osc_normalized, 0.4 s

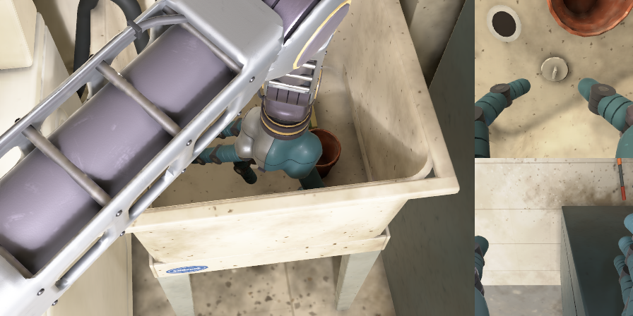R 651 45 265, 0 0 -100, 0 100 0, 202, tips 0 -119 232, 37 116 235, 0 116 235, -37 116 235. L 433 706 83, -7 -3 -100, 78 -63 -3, 74, tips 0 53 232, 37 -164 207, 0 -50 234, -37 -164 207. Camera 332 169 1198, 3 48 -88, 99 -12 -3

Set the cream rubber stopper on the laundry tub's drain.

[0.000, 0.000, 0.000, 0.000, 0.000, 0.000, -1.00, 0.000, 0.000, 0.000, 0.000, 0.000, 0.000, 0.000, 0.000, 0.000, 0.000, 0.000, 0.000, 0.007, -0.006, -0.127, -0.010, 0.007, 0.002, 0.60, 0.000, -0.075, 0.001, 0.000, 0.000, 0.000, 0.000, 0.086, 0.000, 0.000, 0.000, 0.000]
